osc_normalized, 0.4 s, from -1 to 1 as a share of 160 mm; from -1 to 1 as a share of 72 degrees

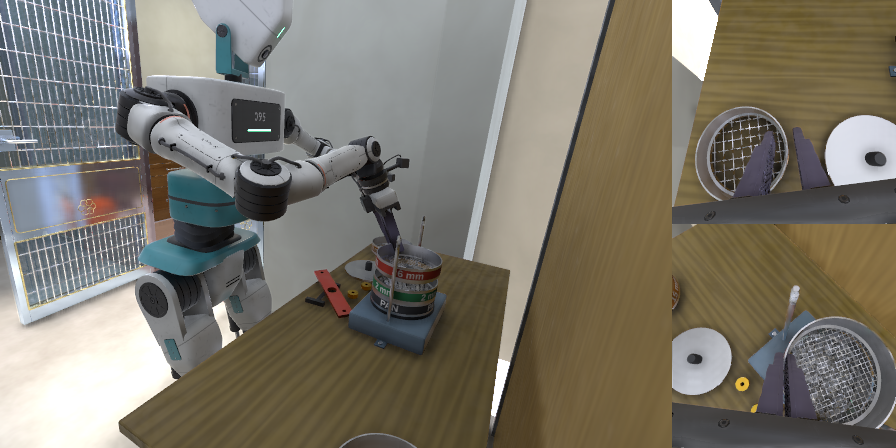R 514 76 923, 36 25 -90, 55 -83 -1, 4. L 437 367 842, 50 3 -87, 6 -100 0, 26. Base. Camera 657 -741 1224, -34 89 -30, 92 38 7

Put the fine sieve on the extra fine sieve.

[-0.004, -0.002, -0.081, -0.008, 0.000, 0.001, 1.00, 0.000, 0.000, 0.000, 0.000, 0.000, 0.000, 0.60, 0.000, 0.000, 0.000]
